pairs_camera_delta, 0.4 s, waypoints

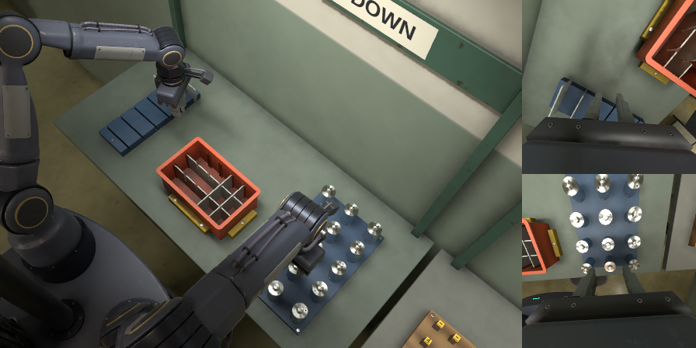R 61 181 998, -3 49 87, 72 61 -32, 50. L -216 -175 1268, -3 49 87, -30 83 -47, 26. Base. Camera 1138, 3 -49 -87

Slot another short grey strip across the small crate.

R: position x=+0 y=+0 z=+0 | L: position x=-48 y=-86 z=+57 rotation rx=-0.5 ry=+13.0 rz=+22.8 | base forward=+0 left=+0 turn_left=+0.0
